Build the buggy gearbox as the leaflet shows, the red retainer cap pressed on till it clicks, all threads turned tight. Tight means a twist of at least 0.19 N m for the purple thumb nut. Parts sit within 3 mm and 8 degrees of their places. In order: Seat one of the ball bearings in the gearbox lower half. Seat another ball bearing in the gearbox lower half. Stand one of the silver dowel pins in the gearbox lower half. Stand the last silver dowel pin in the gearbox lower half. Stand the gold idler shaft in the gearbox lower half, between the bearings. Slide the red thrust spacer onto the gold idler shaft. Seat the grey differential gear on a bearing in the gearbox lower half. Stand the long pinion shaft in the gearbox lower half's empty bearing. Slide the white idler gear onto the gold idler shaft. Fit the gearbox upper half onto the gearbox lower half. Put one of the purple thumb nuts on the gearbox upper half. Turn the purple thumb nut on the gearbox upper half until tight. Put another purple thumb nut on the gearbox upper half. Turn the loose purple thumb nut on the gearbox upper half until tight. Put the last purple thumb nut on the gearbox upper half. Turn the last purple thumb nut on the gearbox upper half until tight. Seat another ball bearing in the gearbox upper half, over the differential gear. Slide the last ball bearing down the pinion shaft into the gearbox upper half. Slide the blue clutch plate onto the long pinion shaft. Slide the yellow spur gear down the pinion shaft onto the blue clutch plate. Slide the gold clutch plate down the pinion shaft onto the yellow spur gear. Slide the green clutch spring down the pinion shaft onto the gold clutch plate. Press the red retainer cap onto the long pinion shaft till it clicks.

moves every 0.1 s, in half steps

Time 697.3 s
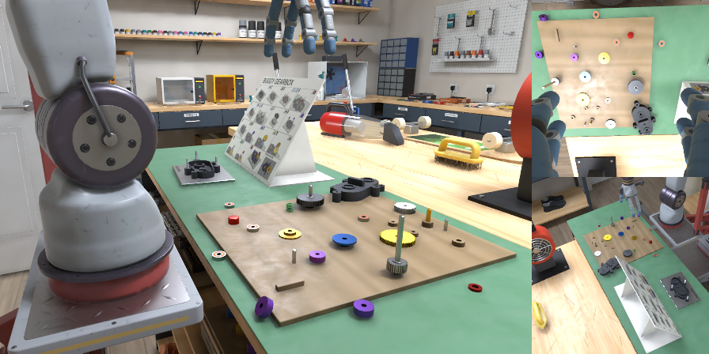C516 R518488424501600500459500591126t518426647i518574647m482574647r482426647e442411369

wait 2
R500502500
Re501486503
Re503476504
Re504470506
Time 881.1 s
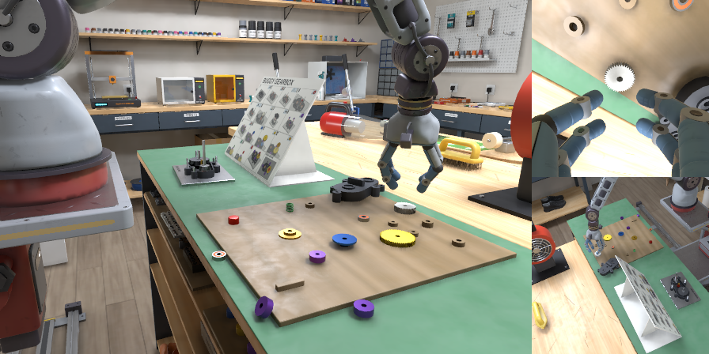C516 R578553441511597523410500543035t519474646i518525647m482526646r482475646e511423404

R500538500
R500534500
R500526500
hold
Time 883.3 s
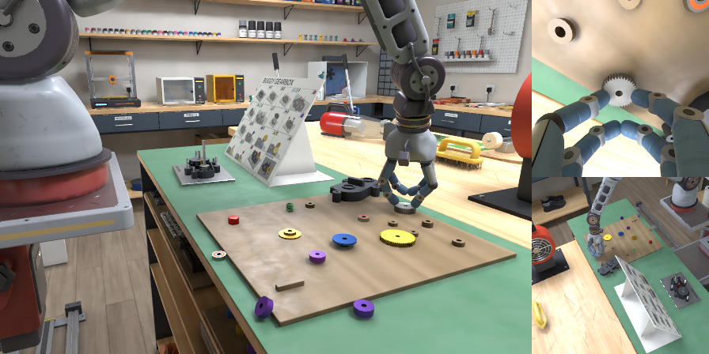C516 R578560441511597523410500543021t518482647i518520647m482506643r482494643e514427405

R500492500
R500484500
R500478500
R500478500
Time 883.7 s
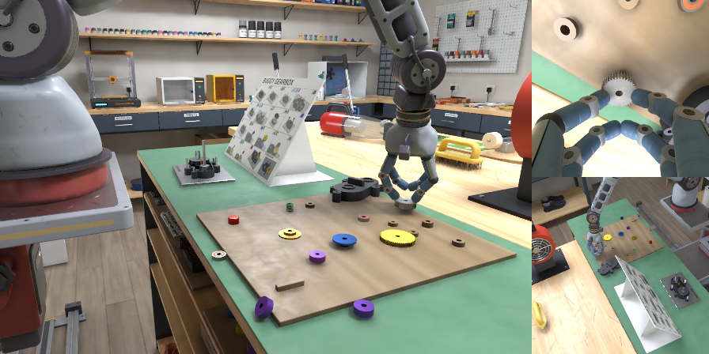C516 R578557441511597523410500543021t518482647i518519647m482506643r482494643e513425405

R500484500
hold
hold
hold
R499478502
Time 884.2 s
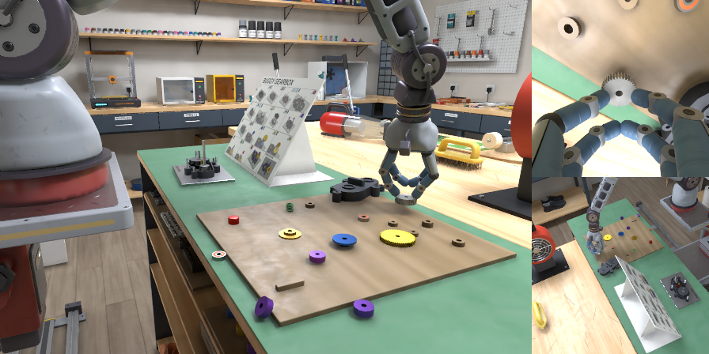C516 R578555441511597523410500543021t518482647i518519647m482506643r482494643e512424404

R494450504500496500500
R478420514500494500500
R461408526500490500500
R433408543500488500500
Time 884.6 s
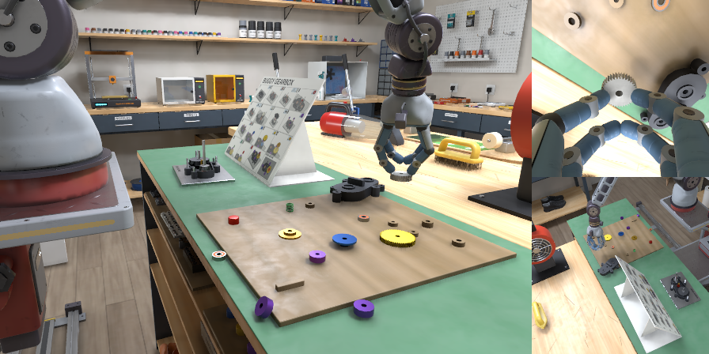C516 R573541444511597524408500540021t518482647i518519647m482506643r482494643e504414404

R409424558500486500500
R391448569500484500500
R385468573499482502500
R382484574501482503500
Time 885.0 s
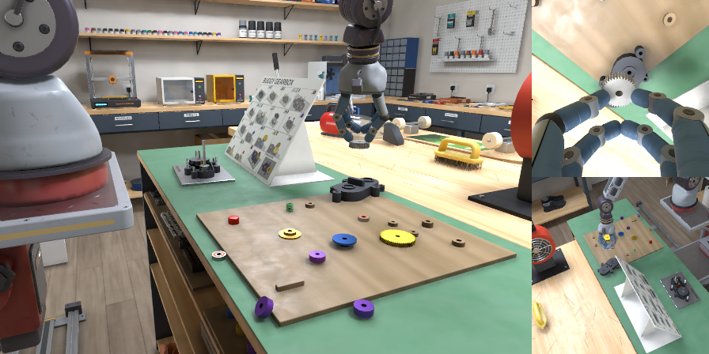C516 R552529457508597524404501529021t518482647i518519647m482506643r482494643e488402408

R382494574502482501500
R379500575500480500500
R378500577500478500500t500509497i500486495m500499500r500501500
R379498575501480503500t500510496i500484494m500498499r500502499
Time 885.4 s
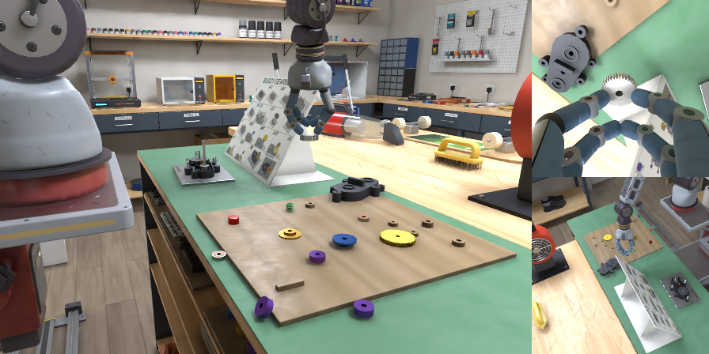C516 R530528471505597525402501517021t518482647i518519647m482506643r482494643e476398415

R379500575501480503500t500511495i500483493m500496498r500504498
R381500576500480500500t500513495i500481492m500494497r500506497
R381500576500480500500
R381500576502482501500m500495498r500505498
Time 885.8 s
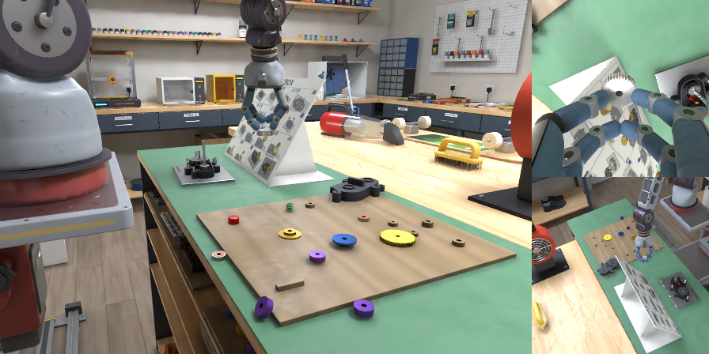C516 R501528489501597526400501501021t518482647i518519647m482506643r482494643e464397422

R381500576501482503500
R379502575501482503500
R381506576500484500500
R382514574500488500500
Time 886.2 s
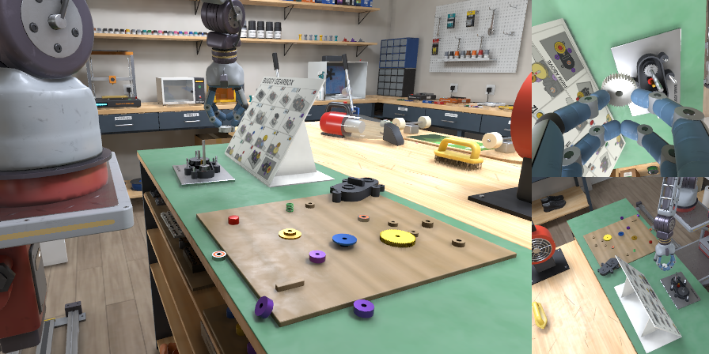C516 R476529505498597526401501489021t518482647i518519647m482506643r482494643e453398430

R391526569502490501500
R427560545502492501500
R468588520
R494586504
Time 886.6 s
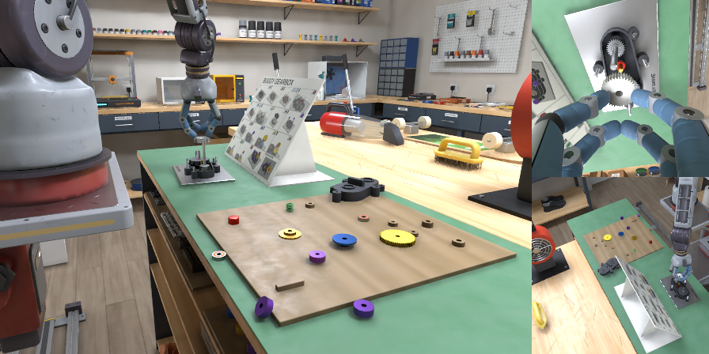C516 R460540516497597526401501484021t518482647i518519647m482506643r482494643e447406442

R498560499
R501532498
Rt500509497i500486495m500499500r500501500
Rt500506498i500491497m500504501r500496501
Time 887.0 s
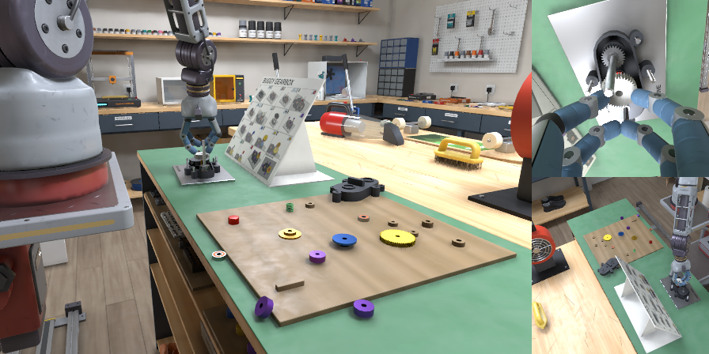C516 R459549516496596526401501484021t518482647i518519647m482507643r482494643e449410447

hold
R500500500m500503501r500497501
R499506502
R499510502
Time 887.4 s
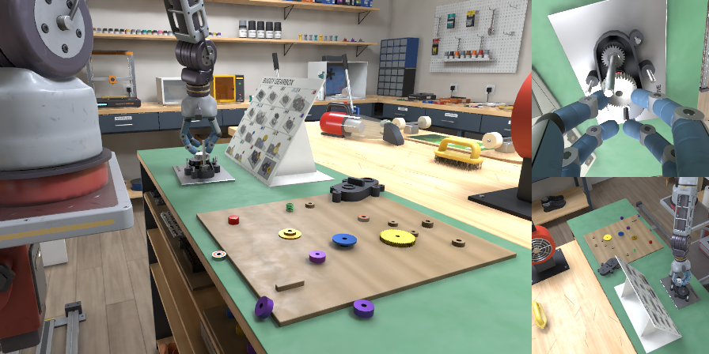C516 R459549516496596526401501484022t518482647i518519647m482510644r482490644e449411447

R499512502
R498510499
R500508500
hold
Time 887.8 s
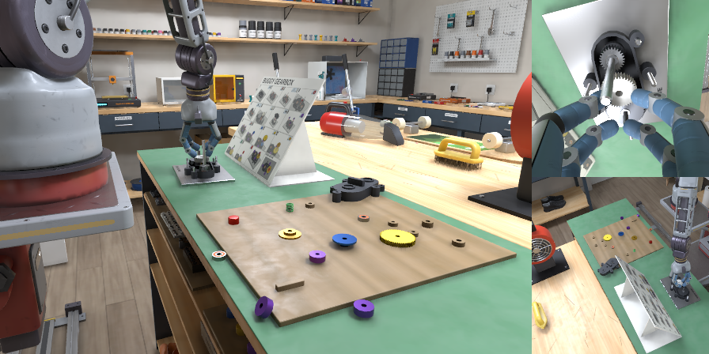C516 R459551516496596526401501484022t518482647i518519647m482510644r482490644e449412449

R500500500
hold
hold
R500502500
R500504500
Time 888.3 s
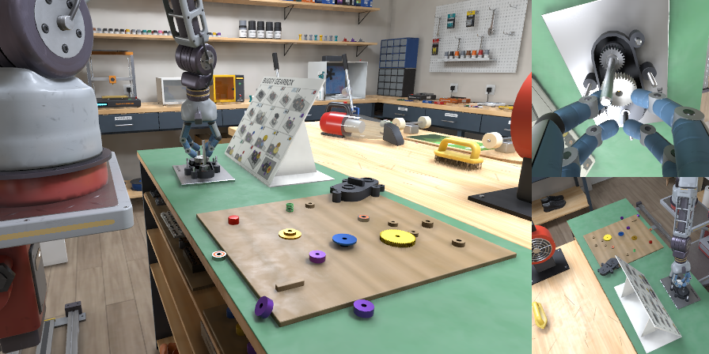C516 R459551516496596526401501484022t518482647i518519647m482510644r482490644e449412449

R500510500
R500514500
R500516500
R500514500
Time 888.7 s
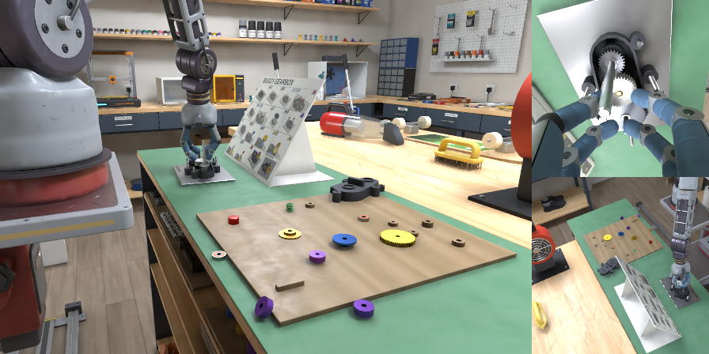C516 R459554516496596526401501484022t518482647i518519647m482510644r482490644e449414450

hold
hold
R500500500
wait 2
Ri500490497
Rt500504499i500493498m500502501r500497501
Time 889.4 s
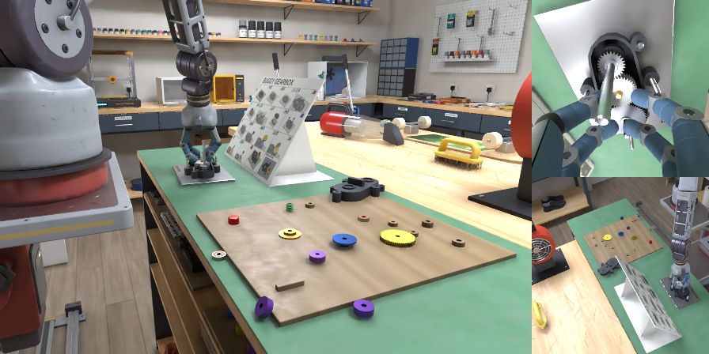C516 R459555516496596526401500484022t518482647i518519647m482510644r482490644e449414451

Rt500500499i500498499m500508502r500492502
Rt500497500i500502499m500511502r500489502
Rt500496500i500503500
Rr500494501
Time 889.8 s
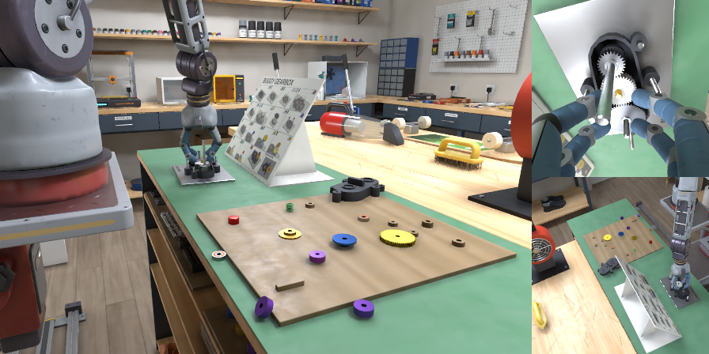C516 R459555516496596526401501484026t518478647i518520646m482520646r482480646e449414451

Rt500499500
hold
Ri500503500m500501500
hold
R500498500
R500478500
R500450500
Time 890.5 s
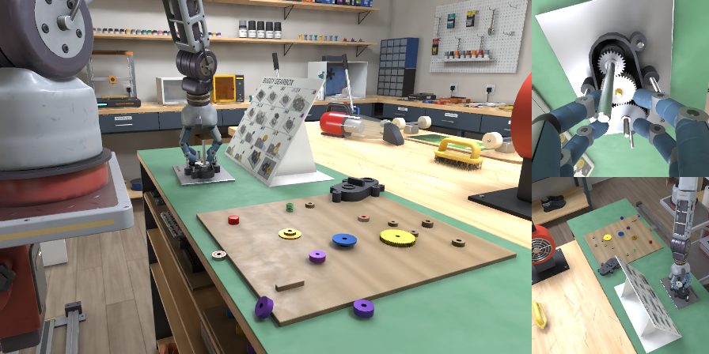C516 R459553516496596526401500484028t518478647i518523646m482522646r482478647e449413450

R503416499500506500500i500500501
R507392499497516501500i500499500
R524376492496532500500
R545376484494546499500
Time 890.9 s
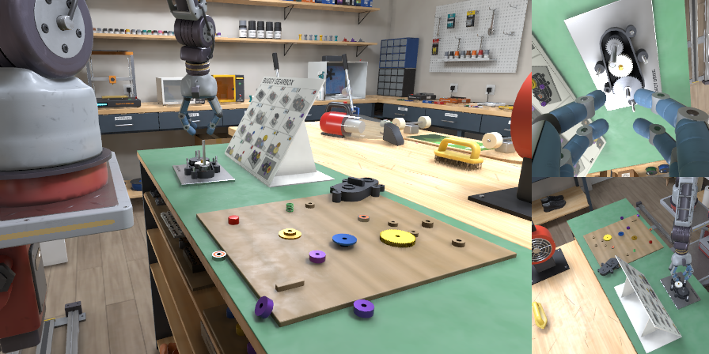C516 R461532515499597525400500495028t518478647i518522647m482522646r482478647e446402437

R575388470493558501500
R600410459492568503500
R620438449492574503500
R630460443492578503500
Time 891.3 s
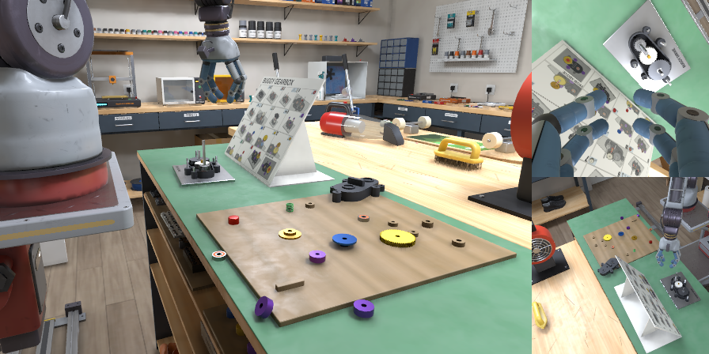C516 R481513507508598519409500541028t518478647i518522647m482522646r482478647e449394425

R637480437491584505500
R638492436493588505500
R639500434494588508500
R638504431494588508500
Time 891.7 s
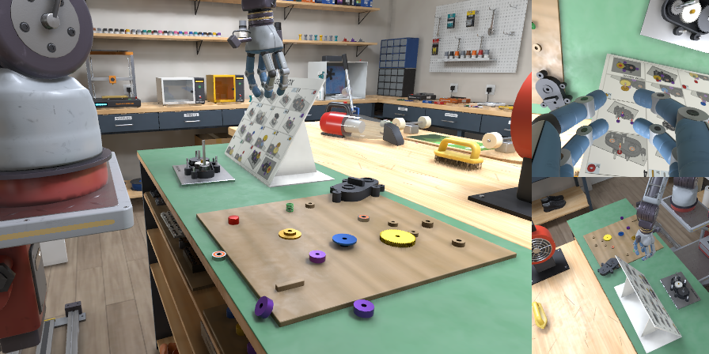C516 R510510493511599508450499586028t518478647i518522647m482522646r482478647e461395421

R635510432497588507500
R632516433497586507500
R626530432498584508500
R618552435500580509500
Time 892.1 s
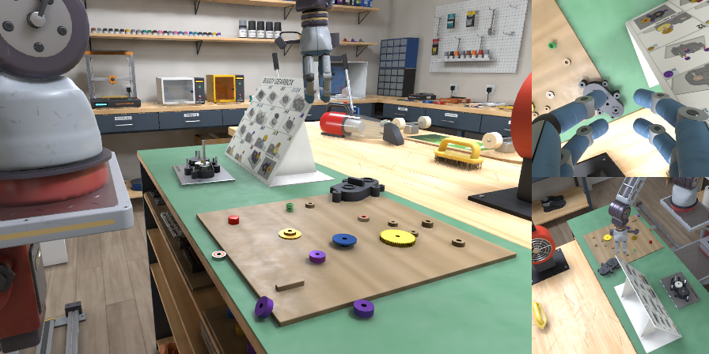C516 R538513478507600500510500599028t518478647i518522647m482522646r482478647e477402421

R601578442501574507500
R583600452502568505500
R555614464503560504500
R532614475502548501500
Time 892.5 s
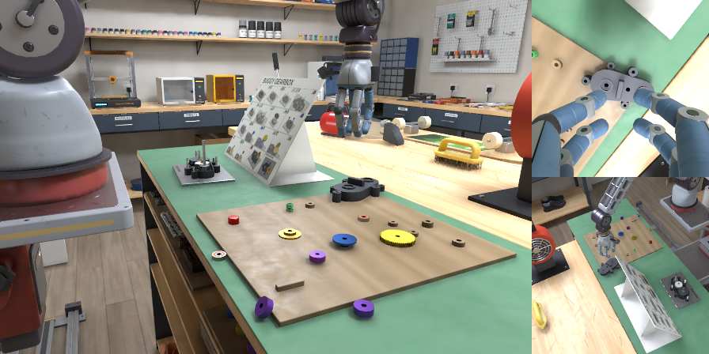C516 R555533467501600499557500582028t518478647i518522647m482522646r482478647e494414422

R514596489502534501500
R504568495502522501500
R501536498
hold
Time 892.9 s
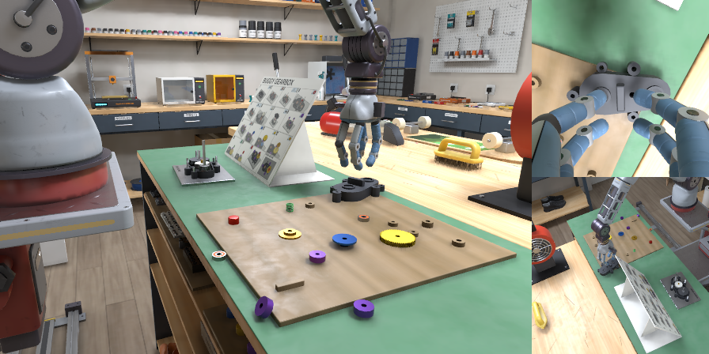C516 R557548466500600500571500571028t518478647i518522647m482522646r482478647e500423424

R500500500501500498500
hold
hold
R500510500t500502500i500498500m500499500r500502500
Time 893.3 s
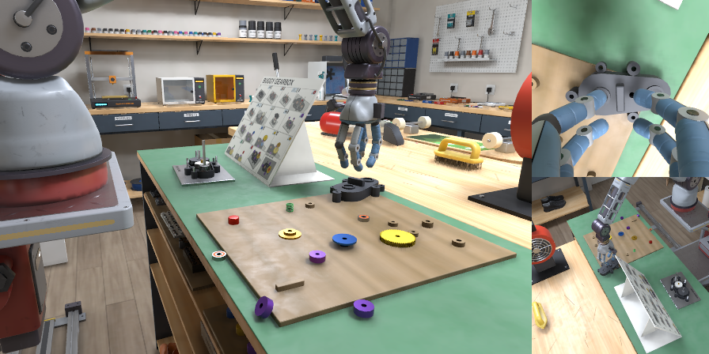C516 R557548466500600500571500571028t518478647i518522647m482522646r482478647e500422424

R500524500t500501500m500498500
R500536500t500505499i500492498m500492498r500508498
R500540500t500502500i500498500m500498500r500502500
R500534500t500503499i500496499m500496499r500505499
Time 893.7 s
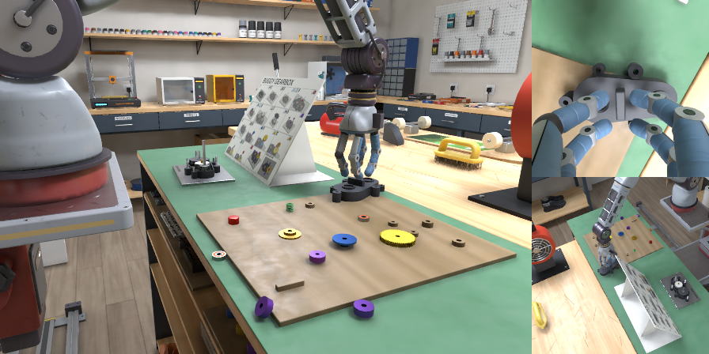C516 R557555466500600500571500571019t518482646i518517646m482517646r482483646e502426426

R500524500501502498500t500499501i500502501m500502501r500498501
R500512500
hold
hold
Rt500503500i500498500m500499500r500502500
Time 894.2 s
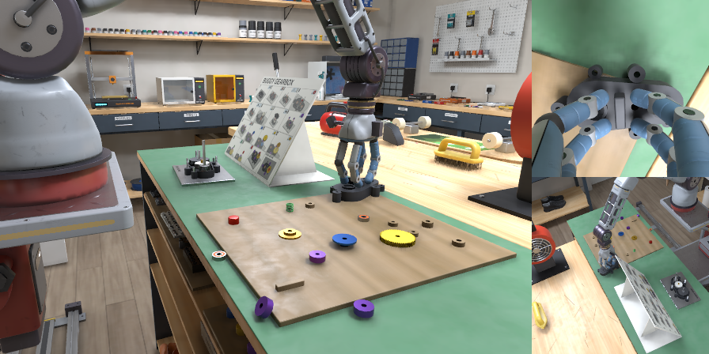C516 R557558466501600501571499570022t518481647i518519647m482519646r482481647e503428426

Rt500506500i500495500m500495500r500505500
Rt500506500r500505500
Rt500506500i500495500m500495500r500505500
Rt500506500i500495500m500495500r500505500
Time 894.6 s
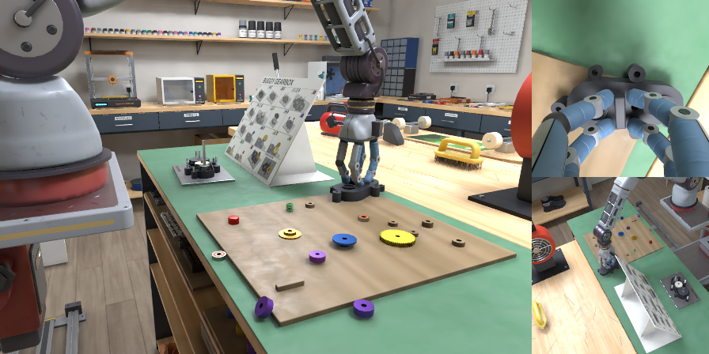C516 R557558466501600501571499570011t518487647i518514647m482514646r482486647e503428426

Rt500501499i500495500m500495500r500505500
Rt500502499i500499500m500499500r500501500
Rt500508496i500490496m500491496r500509496
Rt500515494i500482491m500483492r500518491
Rt500518492i500476488m500477489r500524488
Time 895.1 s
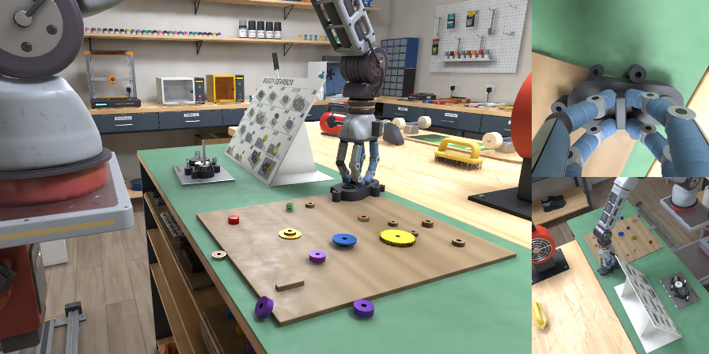C516 R557558466501600501571499570006t518489647i518512647m482512646r482489646e503428426

Ri500477488m500478489r500522488
R500492500r500522489
R500484500
R498476499r500521489
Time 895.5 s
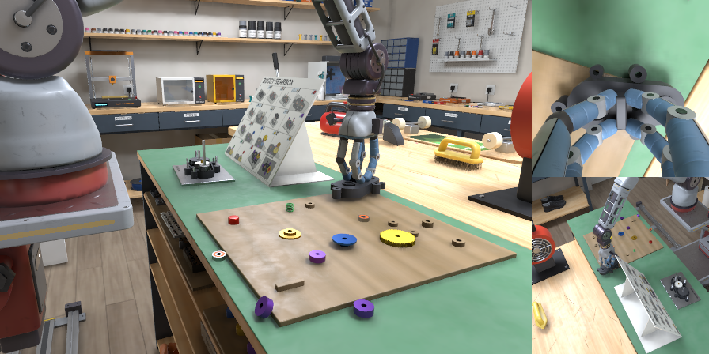C516 R557556466501600501571499570006t518490646i518512646m482512646r482490646e502427426

R498476499
R500482500
hold
hold
hold
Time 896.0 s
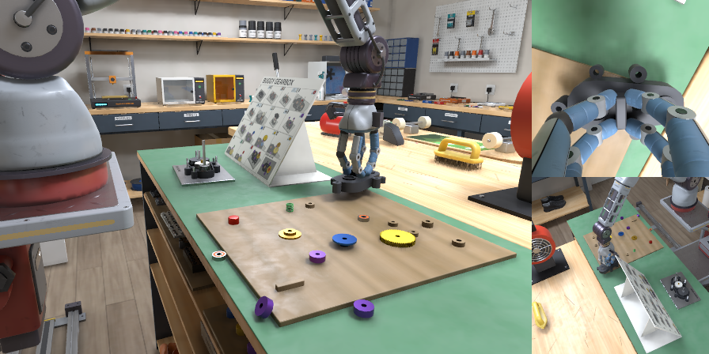C516 R557553466501600501571499570006t518490646i518512646m482512646r482490646e501425425

R498474499500504500500
R497446501500510500500
R492412503500520500500
R487392505500528500500
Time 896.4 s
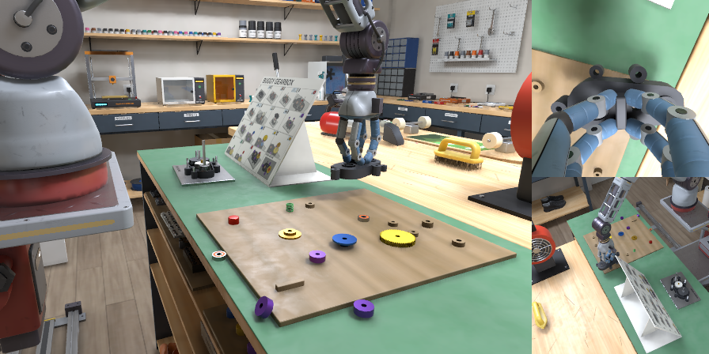C516 R556543466501600500576499564006t518490646i518512646m482512646r482490646e497419423

R471372508500538500500
R459370516499546502500
R439376526499552502500
R423388536499554502500
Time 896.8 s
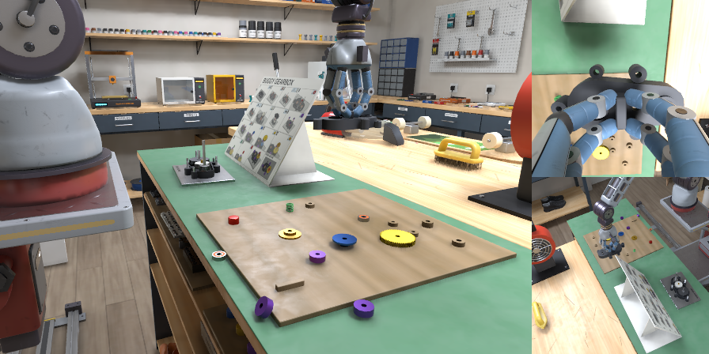C516 R550519468501600500591499542006t518490646i518512646m482512646r482490646e484405418

R400410545499558502500
R387434554500562500500
R375460561500564500500
R368478565499564502500
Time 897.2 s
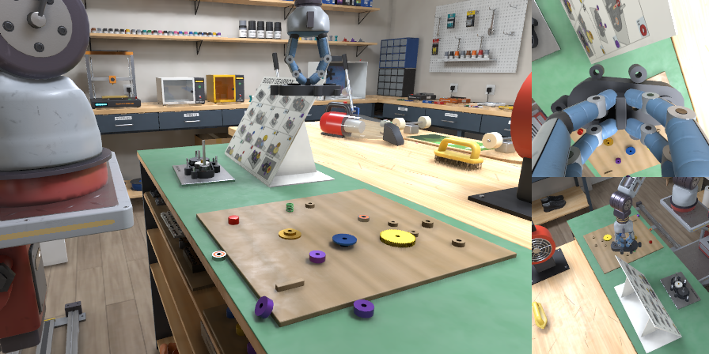C516 R525501480502600500600498494006t518490646i518512646m482512646r482490646e468395417

R365492568501566503500
R366498571502566501500
R368502571500564500500
R368506570500562500500
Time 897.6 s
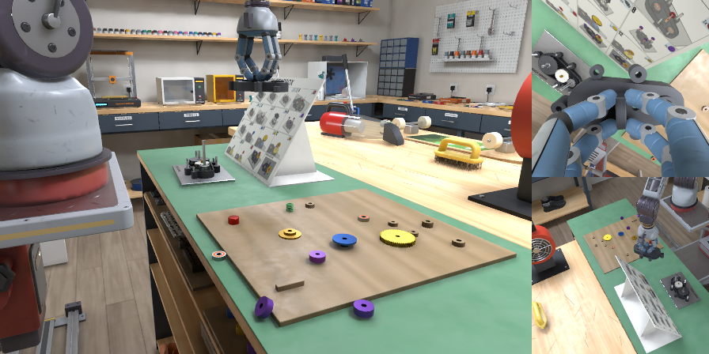C516 R496501495502600500587499450006t518490646i518512646m482512646r482490646e456393421

R371516569502560501500
R374532568502558501500
R384556566500554500500
R399576558500548500500
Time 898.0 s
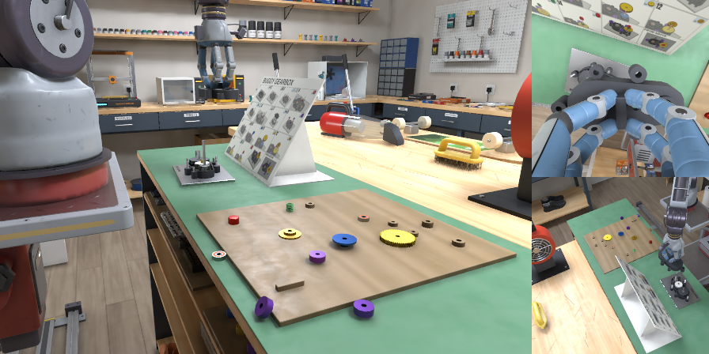C516 R470507509502600500559498419006t518490646i518512646m482512646r482490646e446397431

R426594542502542501500
R451600527502534501500
R477588515502524501500
R492564507502514501500
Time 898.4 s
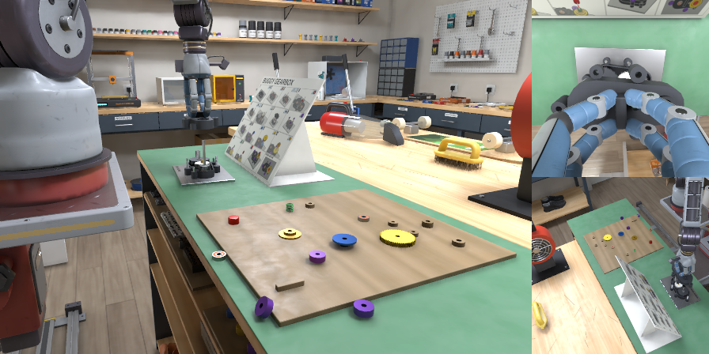C516 R458527516502600499537499407006t518490646i518512646m482512646r482490646e443406443

R499532502
hold
Rt500515493i500476488r500521490
hold
R500502500
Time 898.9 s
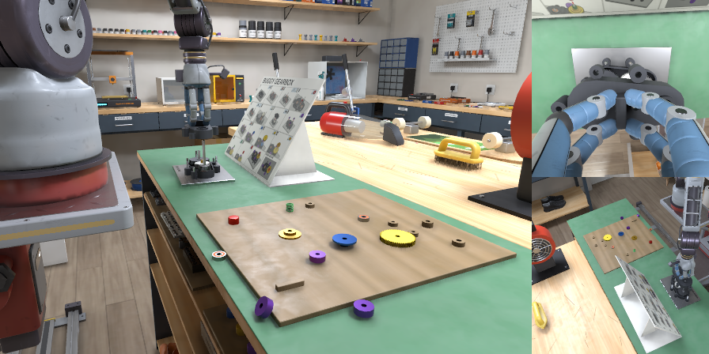C516 R458531516502600500535499406006t518490647i518512646m482512646r482489646e444407445

R500512500
R501524498
R503528499
R503524499
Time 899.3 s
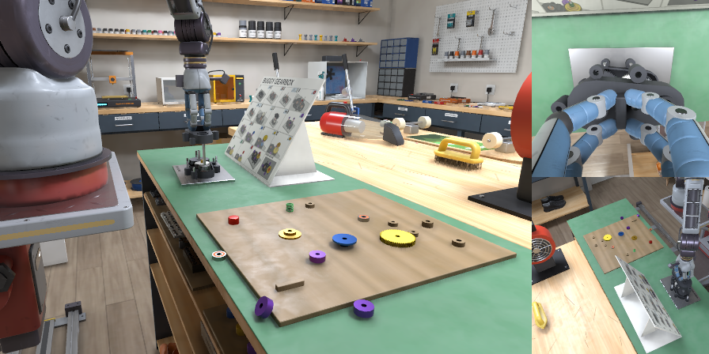C516 R459535516502600500535499406006t518490647i518512646m482512646r482489646e444409447

R503518499
R501512498
R500508500
hold
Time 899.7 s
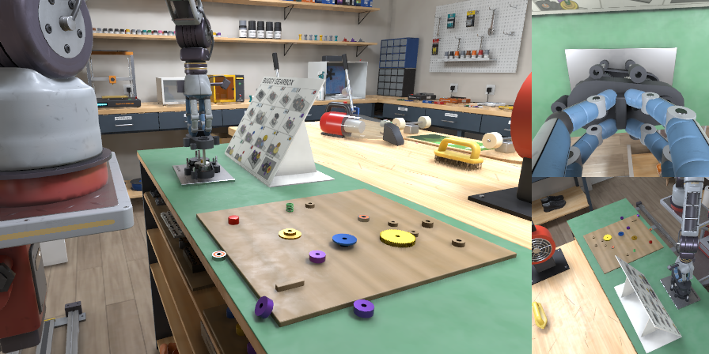C516 R459538516502600500535499406006t518490647i518512646m482512646r482489646e445411448

hold
hold
R500516500
R498530499
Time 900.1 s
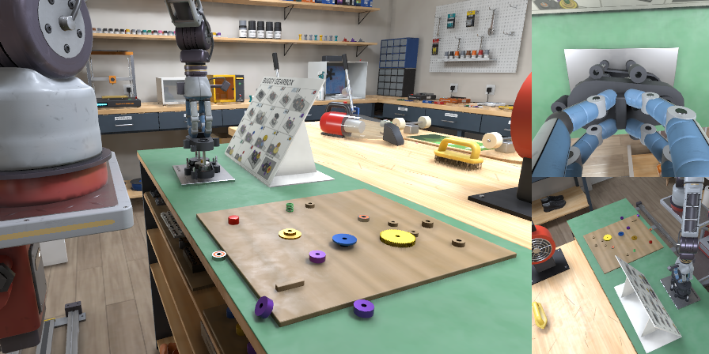C516 R459540516502600500535499406006t518490647i518512646m482512646r482489646e445411449

R498536499
R498530499
R500524500
R500516500500502500500
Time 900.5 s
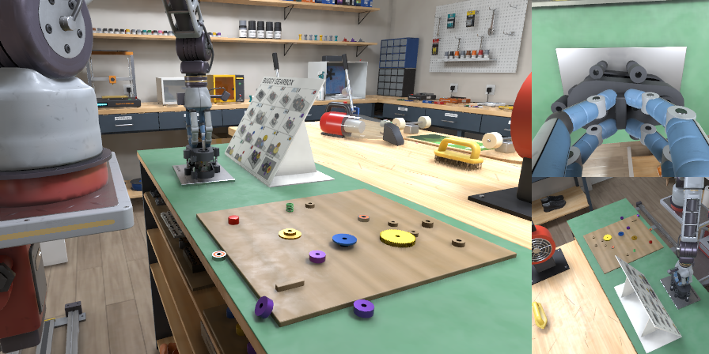C516 R458546516502600500535499406006t518490647i518512646m482512646r482489646e445415452

R500506500
hold
hold
R500512500
R500524500
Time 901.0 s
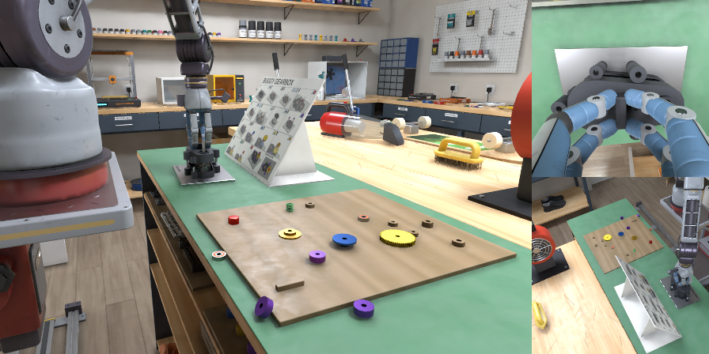C516 R458547516502600500534499406006t518490647i518512646m482512646r482489646e445416453

R500530500
R500526500
R500516500
hold
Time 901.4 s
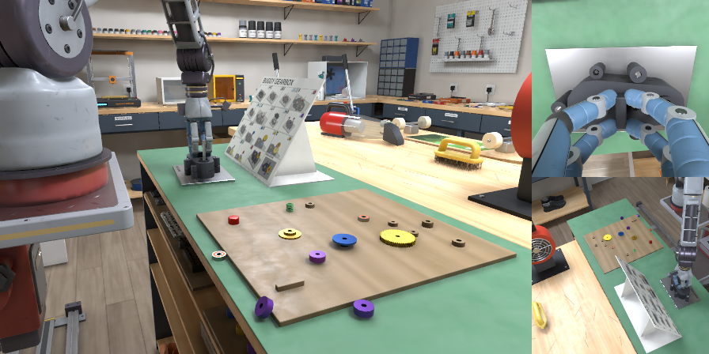C516 R459553516502600500534499406006t518490647i518512646m482512646r482489646e446419455

hold
R500500500t500511495i500481491m500483492r500516493
Rt500504499i500493498m500494498r500506498
Rt500499500i500501500m500501500r500499500
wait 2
Rt500500499i500501500m500501500r500500499
Rt500497500i500503500m500503500r500498500
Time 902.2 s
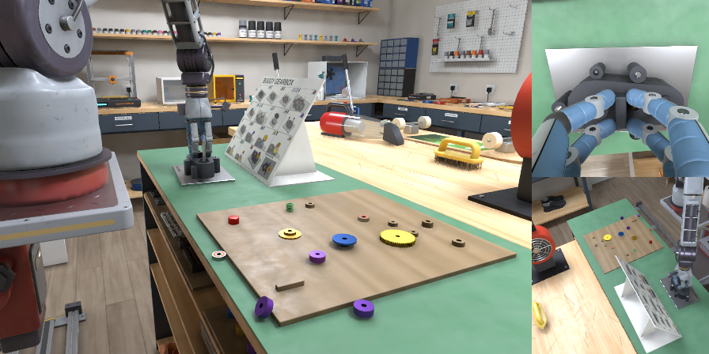C516 R458553516502600500534499406010t518488647i518514647m482514646r482487646e446419455

Rt500492500i500507500m500507500r500493500
Rt500489500i500509500m500510500r500490500
Rt500492500i500506500m500507500
Rm500503500
